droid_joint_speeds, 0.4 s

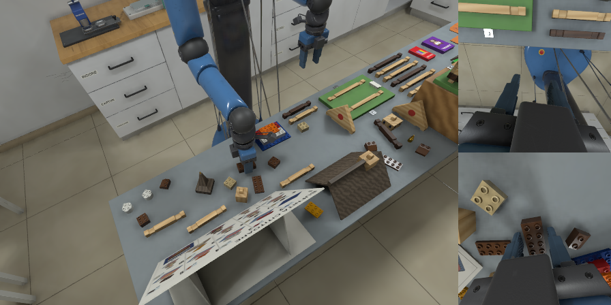R joints -6 -3 88 0 -85 102, 410 -184 21, 0 0 -100, -99 12 0, 44. L joints -2 -46 139 0 -94 2, 165 213 151, 0 0 -100, 0 -100 0, 50. Torso joints 747. Base. Camera 864 -356 750, -58 15 -80, 39 92 -11

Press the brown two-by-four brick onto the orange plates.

[0.00, 0.00, 0.01, 0.00, -0.01, 0.00, 1.00, 0.00, 0.00, 0.00, 0.00, 0.00, 0.00, 0.47, 0.000, 0.000, 0.000, 0.000]
